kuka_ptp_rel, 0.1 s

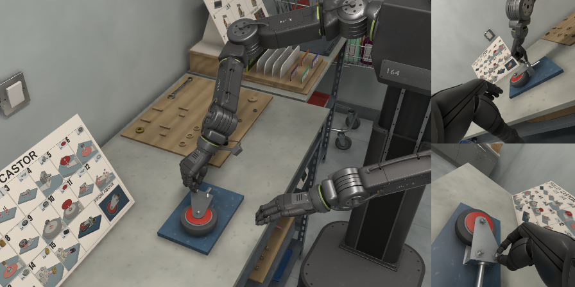R joints 56 66 -79 87 41 -45 63, 556 -430 73, 1 0 -100, 93 -35 1, 0, tips 7 34 103, 15 44 104, 5 37 58, -9 35 52, -18 34 48. L joints 75 1 -103 56 104 -18 -23, 588 -168 117, 12 -26 -96, -41 87 -29, 81, tips 13 10 103, 18 -89 104, 3 -90 105, -11 -90 102, -24 -88 86. Torso joints 835. Base. Camera 1316 101 938, -68 -42 -61, -52 85 0

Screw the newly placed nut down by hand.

R: GRIP(2.6)
R: SET_thumb({thumb_x -2.1, thumb_y -10.6, thumb_z 2.8})
R: SET_index({index_x -1.9, index_y 9.6, index_z 2.8})
L: PTP_REL {A1 -0.02, A2 0.01, A3 0.03, A4 -0.02, A5 0.02, A6 -0.02, A7 -0.05}
